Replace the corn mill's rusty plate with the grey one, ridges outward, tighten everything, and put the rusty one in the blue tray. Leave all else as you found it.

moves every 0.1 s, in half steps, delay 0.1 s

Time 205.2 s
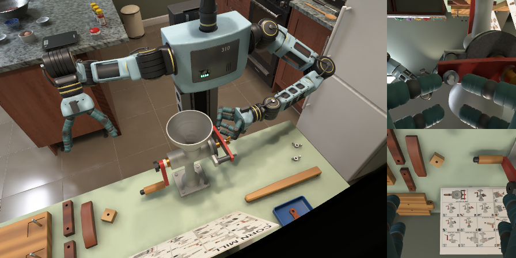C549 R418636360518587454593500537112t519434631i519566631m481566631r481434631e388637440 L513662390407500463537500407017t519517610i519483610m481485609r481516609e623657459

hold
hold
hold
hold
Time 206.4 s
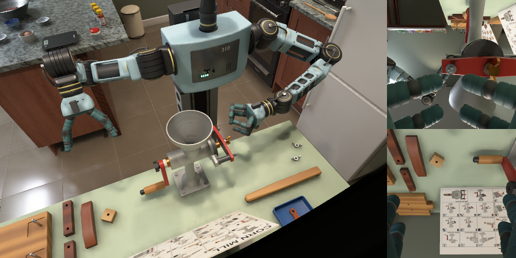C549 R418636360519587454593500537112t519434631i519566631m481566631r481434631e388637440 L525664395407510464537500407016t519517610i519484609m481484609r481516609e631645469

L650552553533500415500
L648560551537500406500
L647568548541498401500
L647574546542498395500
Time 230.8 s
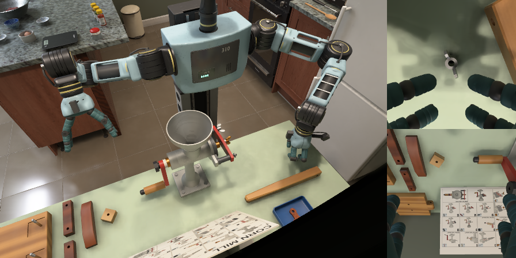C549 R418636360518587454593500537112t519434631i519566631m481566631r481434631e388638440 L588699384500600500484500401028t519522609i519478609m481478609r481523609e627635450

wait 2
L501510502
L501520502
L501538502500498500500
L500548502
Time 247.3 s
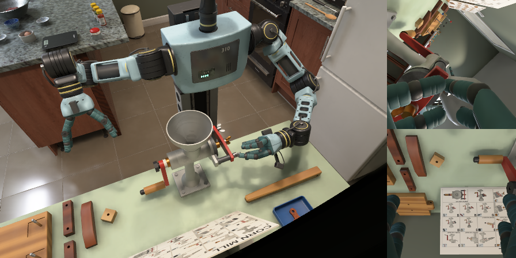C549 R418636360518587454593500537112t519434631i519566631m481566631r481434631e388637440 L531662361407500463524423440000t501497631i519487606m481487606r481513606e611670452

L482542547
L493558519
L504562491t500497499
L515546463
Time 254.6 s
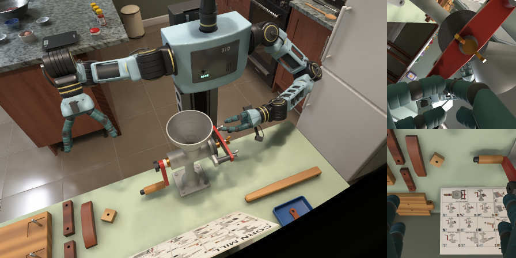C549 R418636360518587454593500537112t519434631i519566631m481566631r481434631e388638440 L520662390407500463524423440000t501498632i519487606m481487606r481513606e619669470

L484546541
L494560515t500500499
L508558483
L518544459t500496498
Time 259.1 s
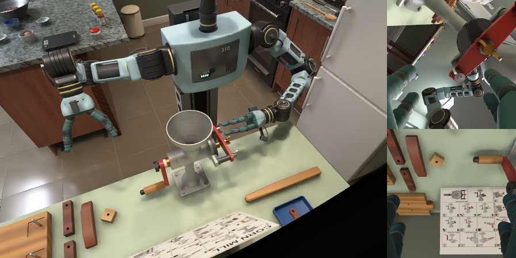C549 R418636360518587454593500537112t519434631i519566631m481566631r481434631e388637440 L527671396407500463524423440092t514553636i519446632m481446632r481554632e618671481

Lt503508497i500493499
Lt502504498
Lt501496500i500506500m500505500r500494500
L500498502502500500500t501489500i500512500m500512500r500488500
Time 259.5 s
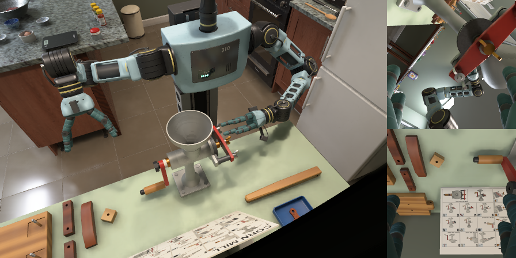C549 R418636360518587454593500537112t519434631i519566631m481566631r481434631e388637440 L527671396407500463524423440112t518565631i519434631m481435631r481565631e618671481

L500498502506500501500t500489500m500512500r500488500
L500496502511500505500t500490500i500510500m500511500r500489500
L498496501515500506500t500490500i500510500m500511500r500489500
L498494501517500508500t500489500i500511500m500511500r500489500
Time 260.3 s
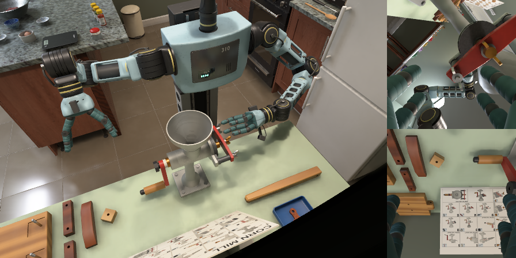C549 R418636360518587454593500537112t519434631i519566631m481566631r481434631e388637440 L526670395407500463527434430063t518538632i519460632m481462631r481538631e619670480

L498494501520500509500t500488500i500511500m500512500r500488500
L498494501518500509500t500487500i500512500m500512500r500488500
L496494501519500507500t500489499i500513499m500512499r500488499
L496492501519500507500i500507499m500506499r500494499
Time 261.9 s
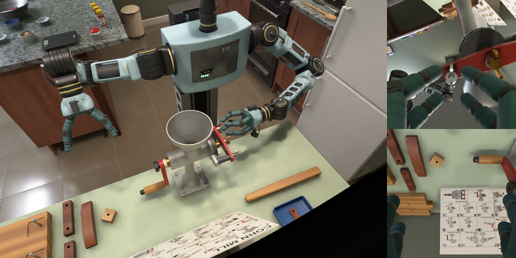C549 R418636360518587454593500537112t519434631i519566631m481566631r481434631e388637440 L522667394407500463535466413020t518518631i519482631m481482631r481518631e621667474

L490500500
L490500500
L490500498
L492498498
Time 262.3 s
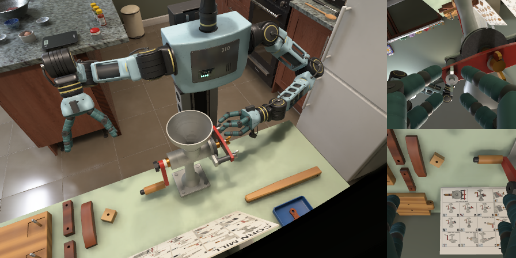C549 R418636360518587454593500537112t519434631i519566631m481566631r481434631e388637440 L521667393407500463535466413020t518518631i519482631m481482631r481518631e621667473

L492498498
L492498500
L490500500
L492500500
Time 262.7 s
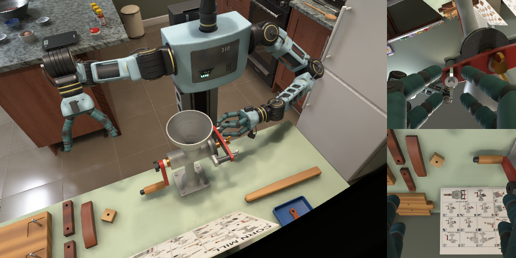C549 R418636360518587454593500537112t519434631i519566631m481566631r481434631e388637440 L519667393407500463535466413020t518518631i519482631m481482631r481518631e620668471

L494500499
hold
hold
hold
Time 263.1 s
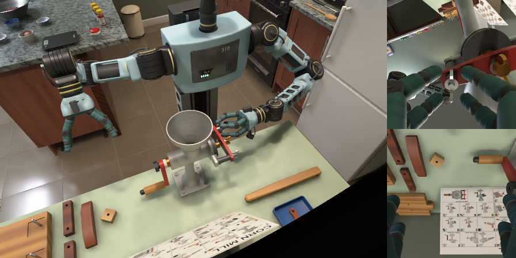C549 R418636360518587454593500537112t519434631i519566631m481566631r481434631e388637440 L518667392407500463535466413020t518518631i519482631m481482631r481518631e620668470

Lt500496500i500505500m500504500r500496500
hold
Lt500496500i500505500m500504500r500496500
Lt500496500i500505500m500504500r500496500
Lt500496500i500505500m500504500r500496500
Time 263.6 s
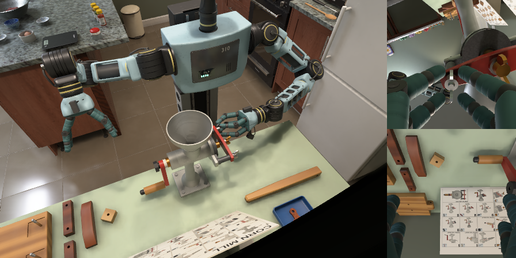C549 R418636360518587454593500537112t519434631i519566631m481566631r481434631e388637440 L518667392407500463535466413012t518514631i519486631m481486631r481515631e620668470

Lt500496500i500505500m500504500r500496500
Lt500496500i500505500m500504500r500496500
Lt500496500i500505499m500504500r500496500
Lt500496500i500501499m500504500r500496500
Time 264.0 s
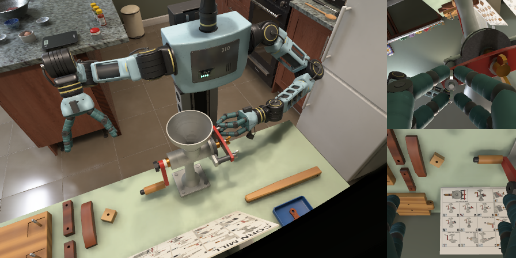C549 R418636360518587454593500537112t519434631i519566631m481566631r481434631e388637440 L518667392407500463535466413002t518510631i519491632m481490631r481510631e620668470

Lt500501500m500505500r500501500
Lt500493497i500514494m500511495r500489495
Lt500484491i500526485m500523486r500477486
Lt500478487i500533478m500531478r500468479
hold
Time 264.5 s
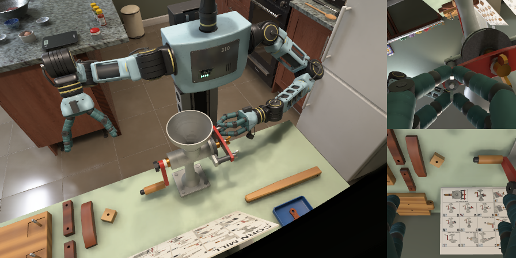C549 R418636360518587454593500537112t519434631i519566631m481566631r481434631e388637440 L518667392407500463535466413000t518507630i519493631m481494631r481508630e620668470

hold
Lr500470480
L503498503496500499500
L503498503476500490500
L503498503451500480500
L501498502429500472500
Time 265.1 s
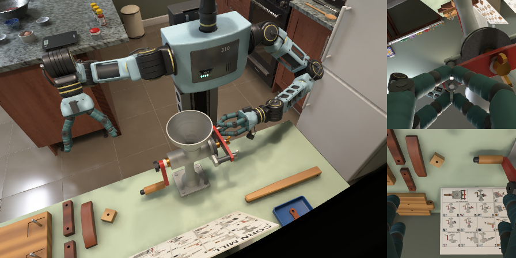C549 R418636360518587454593500537112t519434631i519566631m481566631r481434631e388637440 L518667392407500463534461414000t518507630i519493631m481494630r481507630e619668470

L501498502419500470500
L503498503415500467500
L503498505414500466500
L501498504414498466500
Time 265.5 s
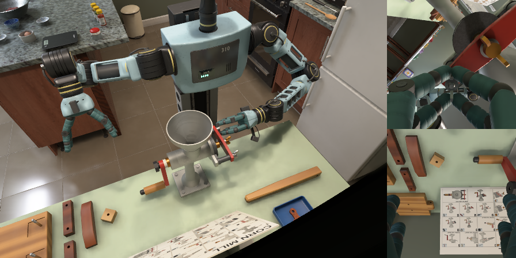C549 R418636360518587454593500537112t519434631i519566631m481566631r481434631e388637440 L518667392407500464524424439000t518507630i519493631m481494630r481507630e617671472

L503498505414500466500e485518511
L503498505415500469500
L503500505415500467500
L503500505415500469500
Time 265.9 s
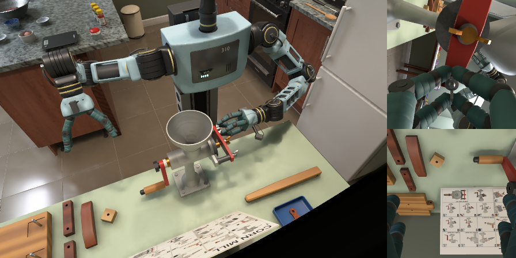C549 R418636360518587454593500537112t519434631i519566631m481566631r481434631e388637440 L518667392407500463508402480000t518507630i519493631m481494630r481507630e615674473

L503500505414500466500
L503500505414500466500
L503500505414500466500
L501500504414500466500
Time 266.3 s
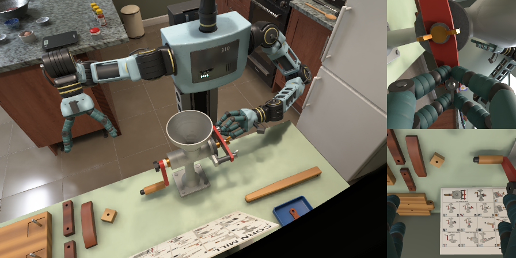C549 R418636360518587454593500537112t519434631i519566631m481566631r481434631e388637440 L518667392407500463490404525000t519506630i519493631m481495630r481508630e612677475

L503500505415500467500
L503500505431500473500
L503500505446500478500
L501500504461500484500t500482490m500527481r500467478
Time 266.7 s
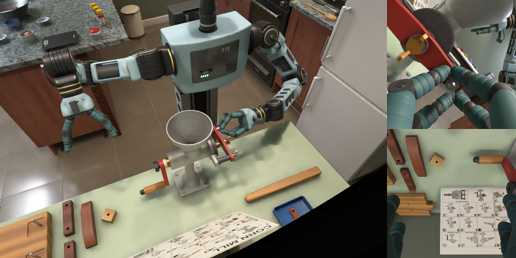C549 R418636360518587454593500537112t519434631i519566631m481566631r481434631e388637440 L518667392407500463476425561000t519505630i519492631m481496630r481509631e609680476

L501498502502500500500
hold
hold
Lt500482489i500534477r500467477
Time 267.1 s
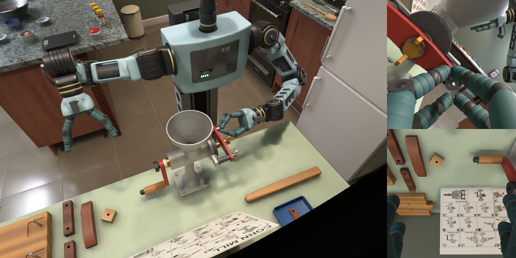C549 R418636360518587454593500537112t519434631i519566631m481566631r481434631e388638440 L518667392407500463475427563000t519506630i519492631m481495630r481509631e609680476

hold
Lt500484491i500529482m500524484r500471482
Lt500493497i500513494m500511494r500487494
Lt500501500i500499500m500499500r500501500
Lt500503500i500497500m500497500r500503500
L501500502t500504500i500496500m500496500r500504500
Lt500509500i500491500m500490500r500509500
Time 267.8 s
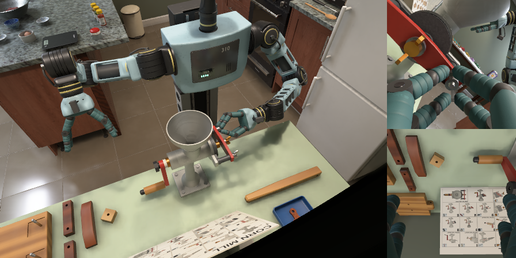C549 R418636360518587454593500537112t519434631i519566631m481566631r481434631e388637440 L518666392407500463475426562003t519509630i519490631m481492631r481511631e609680476

hold
Li500495499r500504500
hold
L511498507t500501501
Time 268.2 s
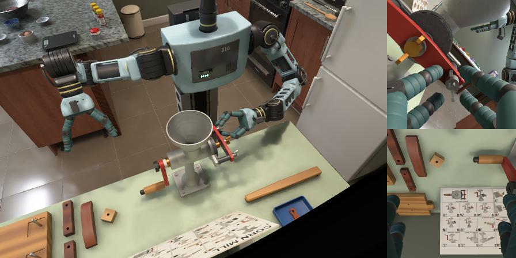C549 R418636360518587454593500537112t519434631i519566631m481566631r481434631e388637440 L518667392407500463475426562018t519517630i519482631m481483631r481518631e609680476

L524498512
L538500513509500504500
L549500510522500510500i500500501
L546500497547500520500
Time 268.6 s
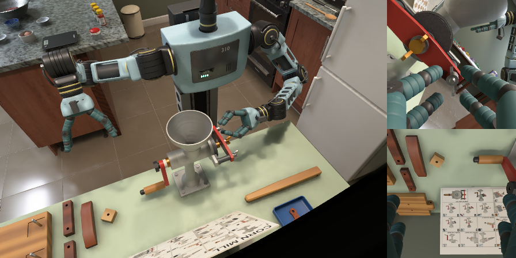C549 R418636360519587454593500537112t519434631i519566631m481566631r481434631e388637440 L522667393407500463476425561019t519518631i519482630m481483631r481518631e610679478

L539500483571500530500
L528498468592500537500
L523498458603500542500
L519498455609500543500
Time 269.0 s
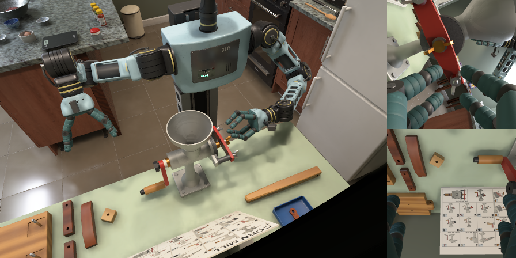C549 R418636360518587454593500537112t519434631i519566631m481566631r481434631e388638440 L527667390407500463489405529019t519518631i519482631m481483631r481518631e613677479

L520500453611498544500
L519500455611498544500
L519500455613498544500
L519498455613500544500
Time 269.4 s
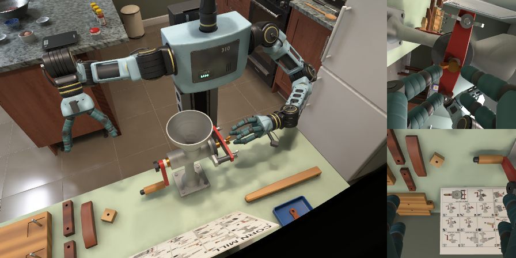C549 R418636360518587454593500537112t519434631i519566631m481566631r481434631e388638440 L530667383407500463512405470019t519518631i519482631m481483631r481518631e615673472

L518498453613500544500
L518498453611500544500
L517498455611500544500
L519498455611500544500
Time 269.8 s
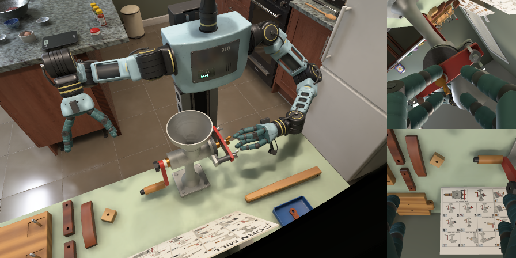C549 R418636360518587454593500537112t519434631i519566631m481566631r481434631e388637440 L533667375407500463531445423019t519518631i519482631m481483631r481518631e617670465

L519498457607500541500
L515498463594500535500
L513498470575500529500
L509500482551498519500
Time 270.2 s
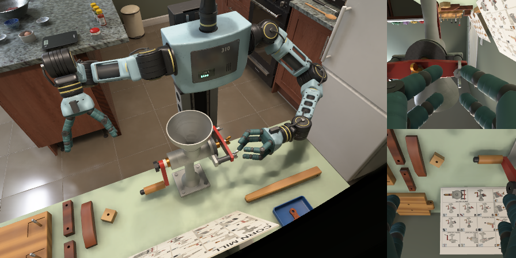C549 R418636360518587454593500537112t519434631i519566631m481566631r481434631e388638440 L535667368407500464536501407019t519518631i519482631m481483631r481518631e618665459

hold
hold
hold
L501498502
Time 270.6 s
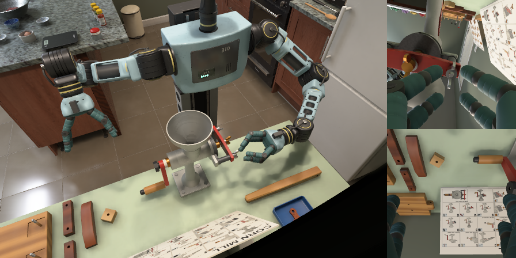C549 R418636360518587454593500537112t519434631i519566631m481566631r481434631e388638440 L536667366407501463537519409019t519518631i519482631m481483631r481518631e618663456

hold
Lm500499500
L498498501490502498500
L492498500479502493500
L483498496469502490500
L471498491468500488500
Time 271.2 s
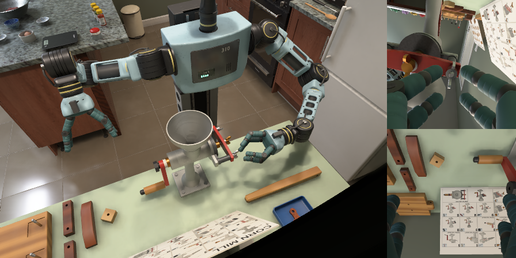C549 R418636360518587454593500537112t519434631i519566631m481566631r481434631e388638440 L536667366407500463536515408019t519518631i519482631m481482631r481518631e618664456

L466498489475500492500
L467500490485500494500
L477500494
hold
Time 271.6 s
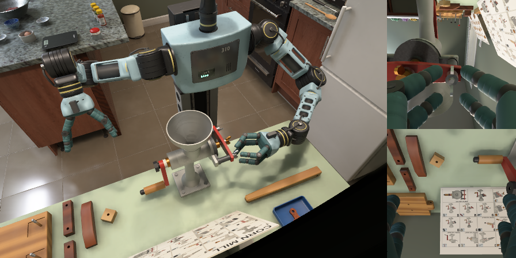C549 R418636360518587454593500537112t519434631i519566631m481566631r481434631e388638440 L532666364407500464536501407019t519518631i519482631m481482631r481518631e615666453

hold
Lt500496500i500504500m500503500r500497500
L501498502t500494500i500506500m500504500r500495500
Lm500504500
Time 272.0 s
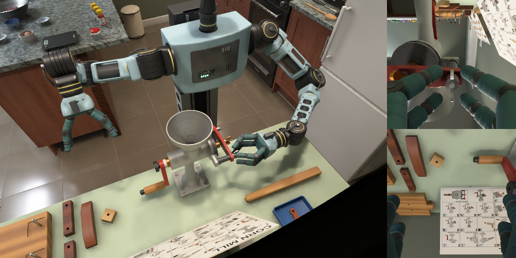C549 R418636360518587454593500537112t519434631i519566631m481566631r481434631e388638440 L529667364407500464536499407018t519517631i519483631m481482631r481517631e614666452

Lt500494499i500506499m500504500r500495500
Lt500494499i500506499m500504500r500495500
Lt500495500i500505500m500504500r500495500
Lt500501500i500505500m500504500r500495500
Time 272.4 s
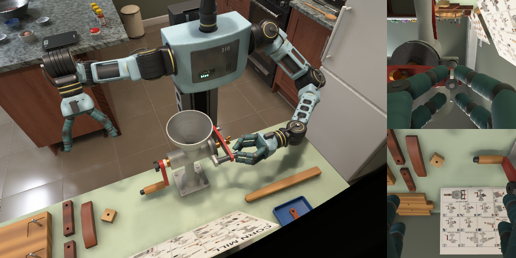C549 R418636360518587454593500537112t519434631i519566631m481566631r481434631e388638440 L529666363407500464536499407003t519509631i519490631m481487631r481511631e614666452

Lt500501500i500499500m500504500r500495500
Lm500504501r500499500
Lm500504501
Lt500497499i500505498m500503499r500495498
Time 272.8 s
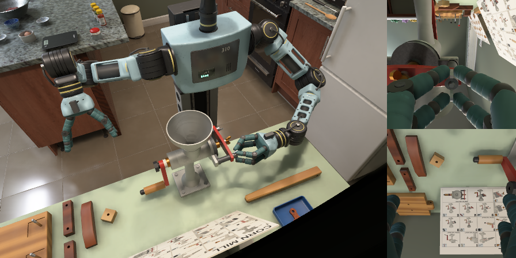C549 R418636360518587454593500537112t519434631i519566631m481566631r481434631e388638440 L530666363407500464536499407003t519510631i519491631m481491631r481509632e614666452

Lt500489495i500518492m500516491r500481491
Lt500481490i500528483m500527482r500470482
Lt500479488i500531479m500531478r500466477
hold
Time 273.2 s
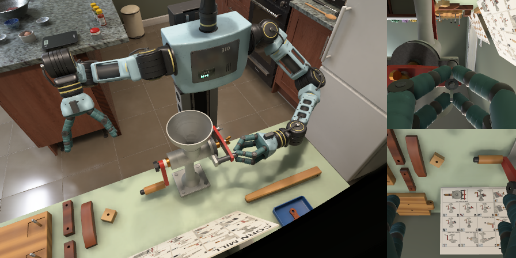C549 R418636360518587454593500537112t519434631i519566631m481566631r481434631e388638440 L529666363407500464536499407000t519507630i519493630m481493631r481507631e614666452

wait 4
L503498505
hold
hold
L503500505474500489500
L503498505447500481500
L503498505427500472500
L503498505417500467500
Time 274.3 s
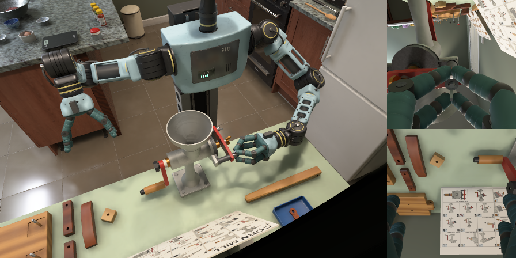C549 R418636360518587454593500537112t519434631i519566631m481566631r481434631e388638440 L529666363407500464536489407000t519507630i519493630m481494631r481507631e614667453

L503498505415500467500
L503498505414500466500
L503498505414500466500t500481489i500531479m500529480r500467477e487516503
L503498505412500466500
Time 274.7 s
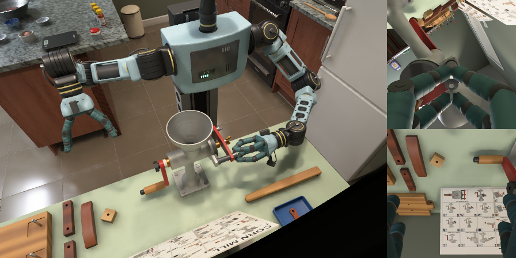C549 R418636360518587454593500537112t519434631i519566631m481566631r481434631e388638440 L529666363407500464529440425000t519507630i519493630m481494630r481507631e612670454

L503498505412500466500
L503498505412500466500
L503498505412500466500
L503498505412500466500
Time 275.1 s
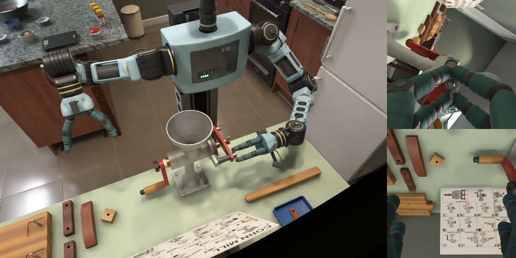C549 R418636360518587454593500537112t519434631i519566631m481566631r481434631e388638440 L529667363407500464515409461000t519506630i519493630m481494630r481507631e610673454

L503498505412500466500
L503498505415500467500
L503498505429500472500
L503498505444500478500t500483490i500533477m500528481r500466475
